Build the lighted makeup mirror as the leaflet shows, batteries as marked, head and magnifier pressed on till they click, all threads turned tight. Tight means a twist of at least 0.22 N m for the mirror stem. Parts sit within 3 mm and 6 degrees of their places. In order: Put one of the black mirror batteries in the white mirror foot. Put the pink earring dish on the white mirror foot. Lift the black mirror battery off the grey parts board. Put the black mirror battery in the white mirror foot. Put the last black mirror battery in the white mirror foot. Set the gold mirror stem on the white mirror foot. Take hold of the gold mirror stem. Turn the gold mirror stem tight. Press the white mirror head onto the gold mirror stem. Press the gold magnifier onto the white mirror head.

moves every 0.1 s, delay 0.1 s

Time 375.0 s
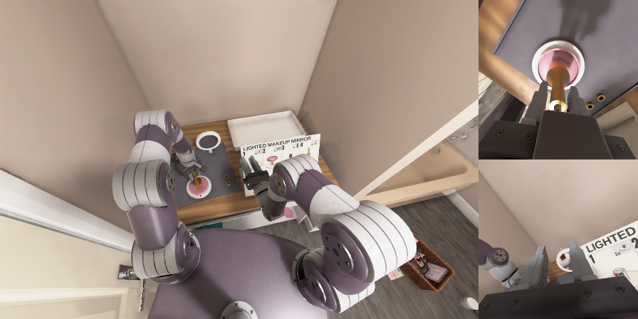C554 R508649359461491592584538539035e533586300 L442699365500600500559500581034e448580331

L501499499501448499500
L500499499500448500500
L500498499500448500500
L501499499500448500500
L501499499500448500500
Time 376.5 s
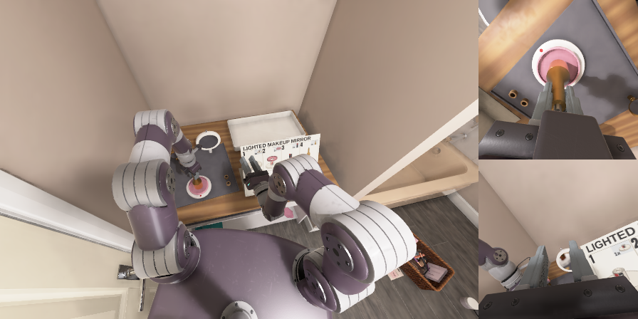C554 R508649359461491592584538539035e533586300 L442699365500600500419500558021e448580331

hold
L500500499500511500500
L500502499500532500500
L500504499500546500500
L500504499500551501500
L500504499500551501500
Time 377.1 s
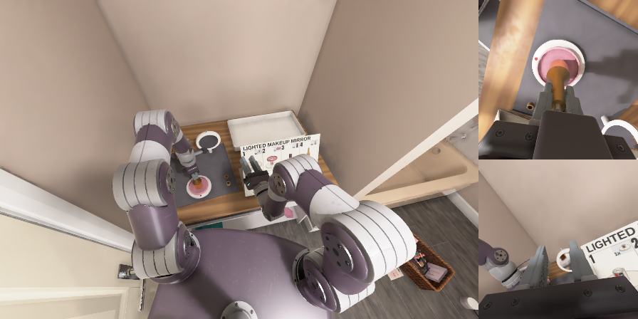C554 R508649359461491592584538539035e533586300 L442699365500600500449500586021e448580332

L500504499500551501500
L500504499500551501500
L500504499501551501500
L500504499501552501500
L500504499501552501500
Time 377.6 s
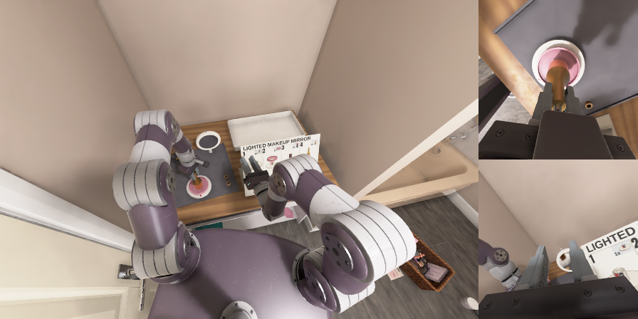C554 R508649359461491592584538539035e533586300 L442699365500600500551500586021e448580332

L500504499501551501500
L500503499501551501500
L500503499501551501500
L500504499501551500500
L500504499501551500500
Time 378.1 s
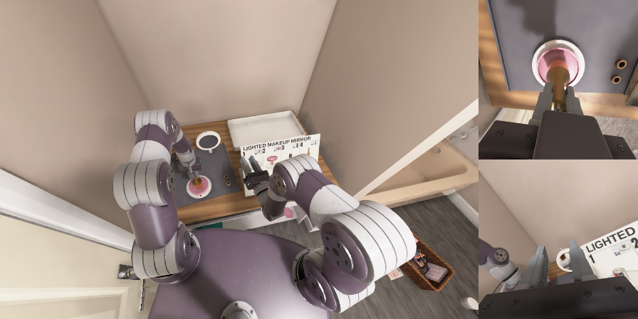C554 R508649359461491592584538539035e533586300 L442699365500600499599500515021e448580332

L500504499501551500500
L500503499501551500500
L500504499501551500500
L500504499501551500500
L500504499501551500500
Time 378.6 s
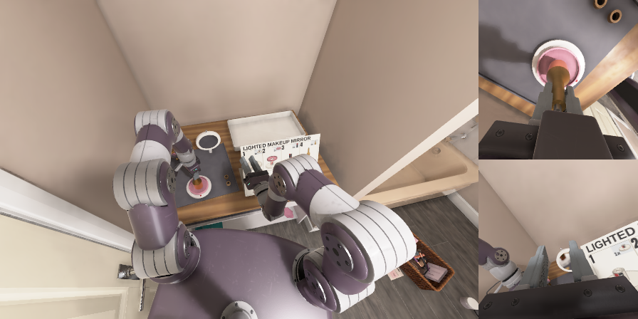C554 R508649359461491592584538539035e533586300 L442699365500600499568500427021e448580332

L500504499501551500500
L500504499501551500500
L500504499501544500500
L500504499501530500500
L500504499501521500500
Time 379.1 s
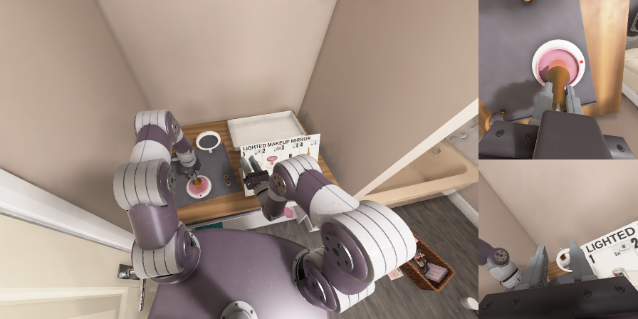C554 R508649359461491592584538539035e533586300 L442699365500600500477500403021e448580332

L500504499501519500500
L500504499501518500500
L500504499501518500500
L500504499501518500500
L500504499501518500500
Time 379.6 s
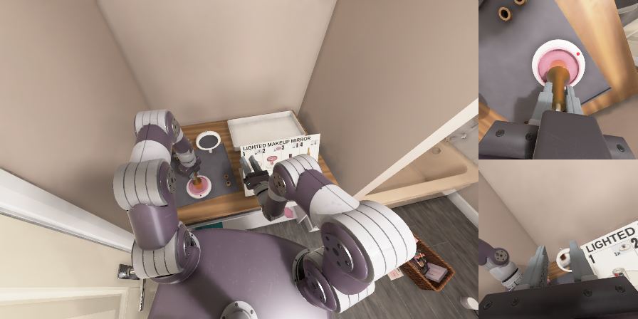C554 R508649359461491592584538539035e533586300 L442699365500600500445500416021e448580332

L500503499501518500500
L500504499500518500500
L500499499500496500500
hold
hold
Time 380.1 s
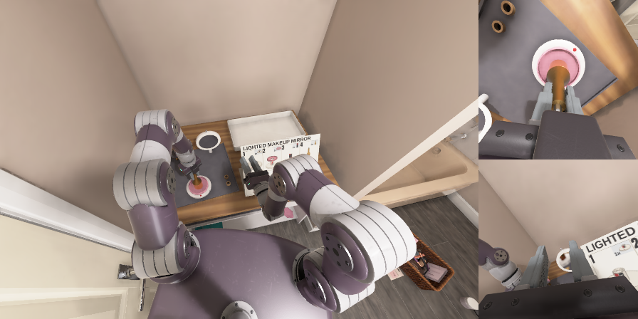C554 R508649359461491592584538539035e533586300 L442699365500600500435500424022e448580331

hold
hold
L500499499500499500524
hold
hold
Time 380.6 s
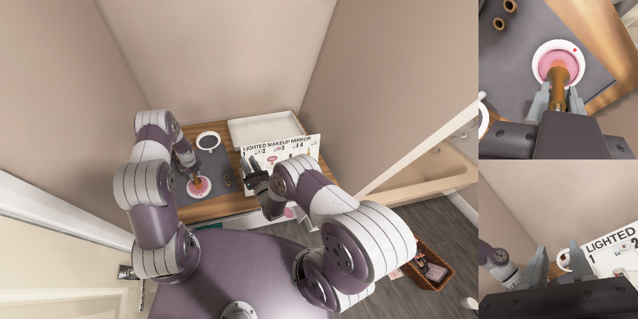C554 R508649359461491592584538539035e533586300 L442699365500600500435500424044e448580331

hold
L501495499
L501483499
L501470499
L501460498
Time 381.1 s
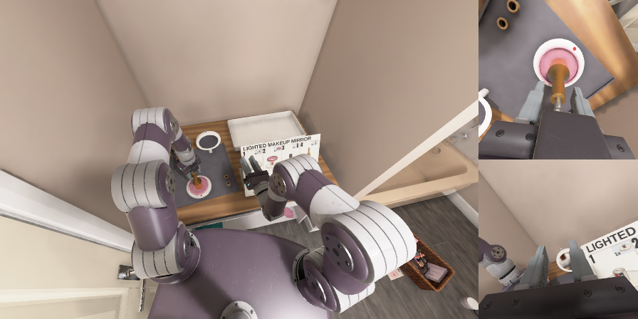C554 R508649359461491592584538539035e533586299 L442694365500600500436500423045e448577330

L501454498
L501452498
L501453499
L501454499
L501457498
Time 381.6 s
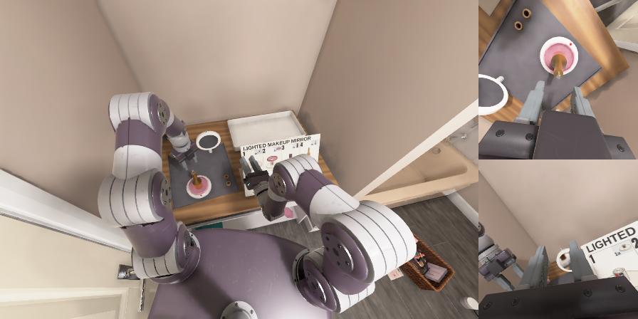C554 R508649359461491592584538539035e533586300 L442669365499600501436500423045e450560320

L501467498
L501478498
L501489499
hold
hold
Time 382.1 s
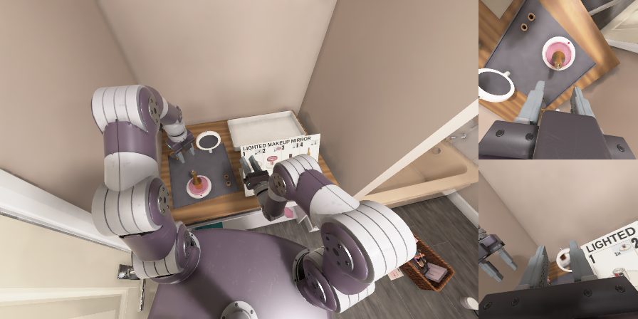C554 R508649359461491592584538539035e533586300 L442657365499600500436500423045e451552313

hold
hold
B500501496
B502502487
B503503475
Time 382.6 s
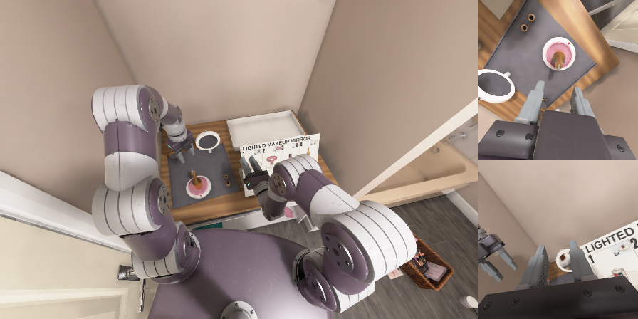C554 R508649359461491592584538539035e533586300 L442657365499600500436499423045e451552313

B505505463
B506506452
B507507443
B508509436
B509510430
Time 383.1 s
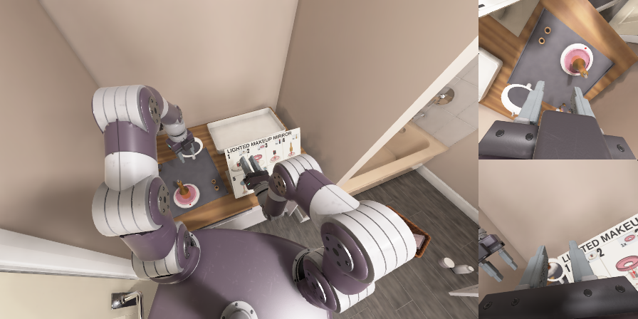C554 R508649359461491592584538539035e533586300 L442657365499600500436499423045e451552313

B510510427
B510510425
B510509425
B509509427
B509509432
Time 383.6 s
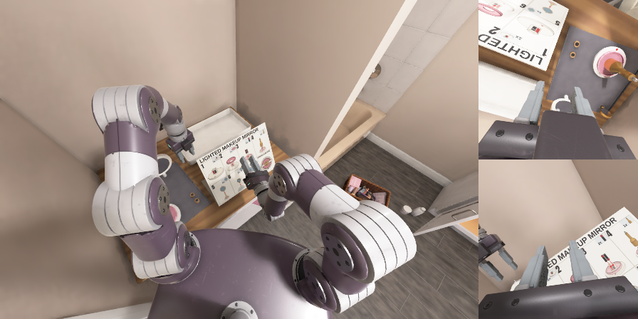C554 R508649359461491592584538539035e533586300 L442657365499600500436499423045e450552311

B508508438
B507507446
B505506456
B504505466
B503503478
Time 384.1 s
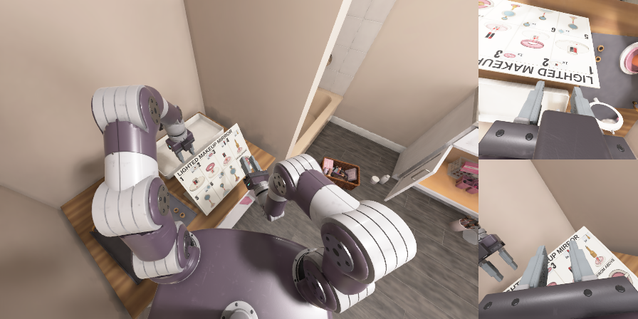C554 R508649358461491592584538539035e533586300 L442657364499600500436499423045e451552312

B501501490
hold
hold
hold
hold
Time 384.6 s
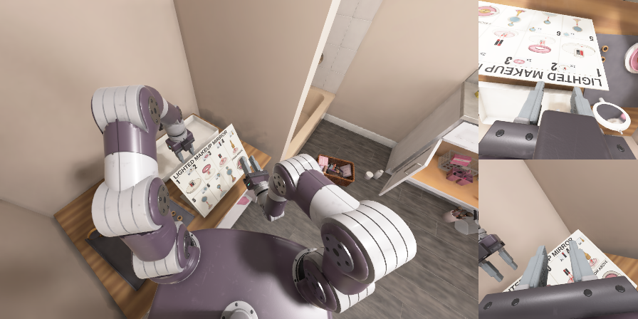C554 R508649359461491592584538539035e533586300 L442657365499600500436499423045e451552313

hold
L493496495500495500500
L485494491500489499500
L475495488500482499500
L467499485500477500500
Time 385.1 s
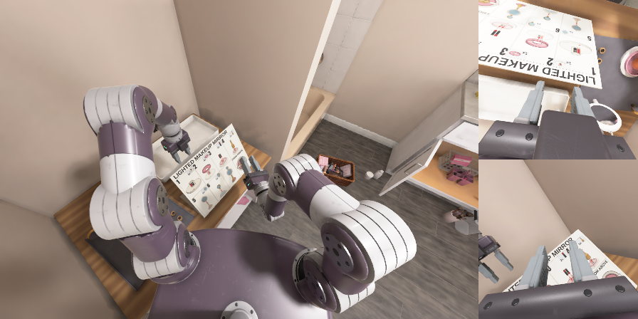C554 R508649359461491592584538539035e533586300 L437655362500600500445500416045e449551312

L459503484500472501500
L454505484500469501500
L453508483500468500500
L453510483500468501500
L452511483499468501500
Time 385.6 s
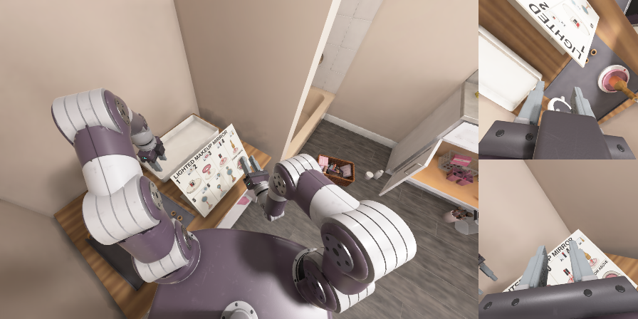C554 R508649359461491592584538539035e533586300 L413659354501600501499501400045e438552309

L453511484499469501500
L453513485500469501500
L453514485500469501500
L453515485500470501500
L454516485500472501500
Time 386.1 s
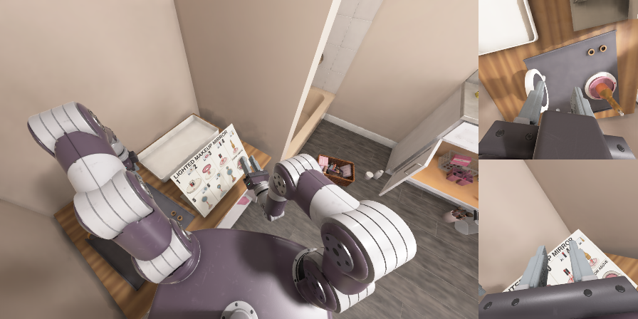C554 R508649359461491592584538539035e534586300 L387666345501600500555499417045e423559308

L459516487500474501500
L465515489500477501500
L473513493500483502500
L483511496500489502500
L492506497500495501500
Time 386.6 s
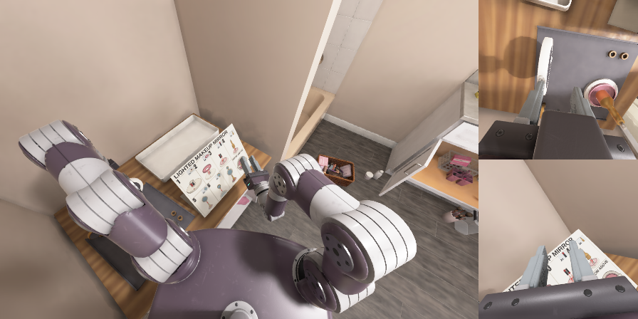C554 R508649359461491592584538539035e534586300 L368675340501600500584500446045e410569307

hold
hold
L501499499
hold
hold
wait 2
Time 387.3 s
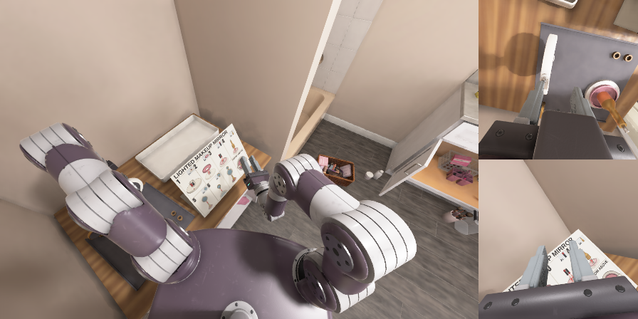C554 R508649359461491592584538539035e534586300 L367676339500600500585500448045e408571307

hold
hold
L502499499
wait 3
L490505507
L481512514
L485520510
